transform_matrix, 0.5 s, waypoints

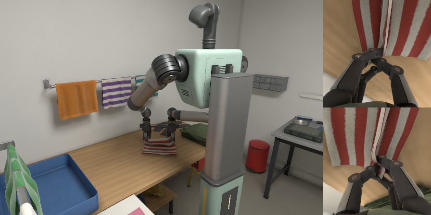R 476 -74 839, 2 0 -100, 94 -34 2, 0, tips 0 -2 143, 23 -4 145, 0 10 150, -23 -12 139. L 596 83 839, 12 -6 -99, -76 64 -13, 0, tips 0 -5 141, 23 6 143, 0 -15 152, -23 13 139. Base. Camera -688 713 1550, 82 -49 -30, -51 -86 1
right matrix: 0.338 0.941 0.023 0.476 0.941 -0.338 0.002 -0.074 0.010 0.021 -1.000 0.839; gripper: 0.000; thumb: 0.000 -0.002 0.143; index: 0.023 -0.004 0.145; middle: 0.000 0.010 0.150; ring: -0.023 -0.012 0.139
left matrix: -0.640 -0.759 0.121 0.596 -0.768 0.638 -0.058 0.083 -0.034 -0.130 -0.991 0.839; gripper: 0.000; thumb: 0.000 -0.005 0.141; index: 0.023 0.006 0.143; middle: 0.000 -0.015 0.152; ring: -0.023 0.013 0.139
base: 0.000 0.000 0.000

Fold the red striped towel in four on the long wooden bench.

right matrix: 0.341 0.940 -0.009 0.481 0.940 -0.341 0.000 -0.081 -0.003 -0.009 -1.000 0.813; thumb: 0.000 0.022 0.127; index: 0.023 -0.015 0.139; middle: 0.000 -0.015 0.138; ring: -0.023 -0.013 0.139
left matrix: -0.640 -0.758 0.128 0.606 -0.768 0.639 -0.054 0.079 -0.041 -0.133 -0.990 0.813; gripper: 0.001; thumb: 0.000 -0.022 0.128; index: 0.023 0.014 0.138; middle: 0.000 0.016 0.137
